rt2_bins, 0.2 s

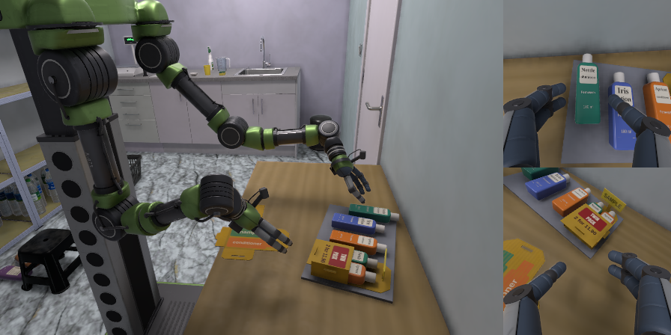R 518 -228 914, 70 10 -71, 42 -86 30, 61, tips 0 -40 145, 12 39 146, -12 39 146. L 783 64 890, 58 -24 -78, -30 -95 8, 61, tips 0 40 145, 12 -39 146, -12 -39 146. Base. Camera 559 -886 1435, -14 89 -43, 99 13 -5

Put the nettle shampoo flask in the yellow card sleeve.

0 128 128 128 128 128 128 131 128 128 128 128 128 128 128 128 128 135 123 110 128 128 128 130 128 128 128 128 128 128 128 128 128 128 128 128
